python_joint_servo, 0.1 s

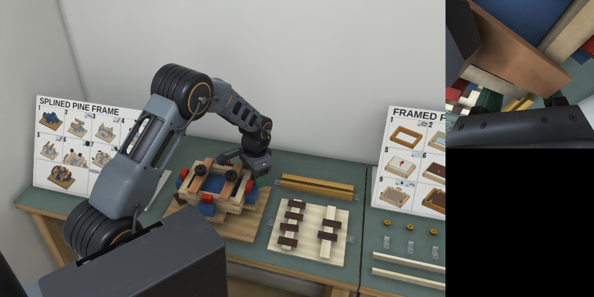R joints 72 45 92 1 42 -157, 217 -477 78, 2 0 -100, 99 -11 1, 59. Torso joints 572. Base. Camera -496 62 882, 68 -41 -61, -55 -84 -4
arm.servo_j([1.258, 0.791, 1.612, 0.022, 0.736, -2.736])
arm.gripper.move(0.059)
torso.move(0.572)
base.move(0.000, 0.000, 0.000)

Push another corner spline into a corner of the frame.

arm.servo_j([1.260, 0.791, 1.604, 0.023, 0.744, -2.738])
arm.gripper.move(0.066)
